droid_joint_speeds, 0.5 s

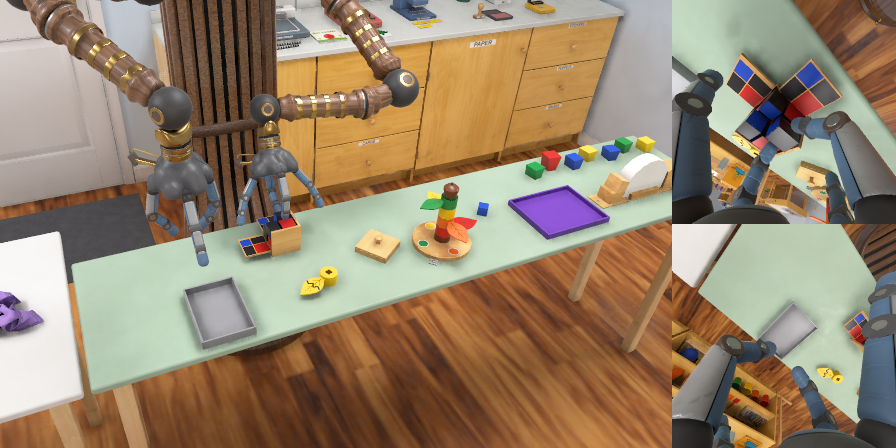R joints 46 106 -115 90 108 -66 -53, 747 -331 267, 0 0 -100, 1 100 0, 38, tips 0 -29 178, 143 0 160, 0 29 179, -146 0 158. L joints 28 56 -107 119 27 -95 92, 544 -39 88, 43 0 -90, -90 1 -43, 36, tips 0 28 179, 116 0 177, 0 -28 178, -116 0 177. Torso joints 422. Base. Camera 1811 -499 1080, -71 35 -61, 42 91 4

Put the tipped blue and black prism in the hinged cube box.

[0.00, 0.00, 0.00, 0.00, 0.00, 0.00, 0.00, 0.80, 0.000, 0.000, 0.000, 0.000, 0.000, 0.000, 0.000, 0.000, 0.000, 0.000, 0.000, 0.000, 0.00, 0.01, 0.01, 0.02, 0.00, -0.02, 0.00, 0.81, 0.000, 0.000, 0.000, 0.000, 0.000, 0.000, 0.000, 0.000, 0.000, 0.000, 0.000, 0.000, 0.000, 0.000, 0.000, 0.000]
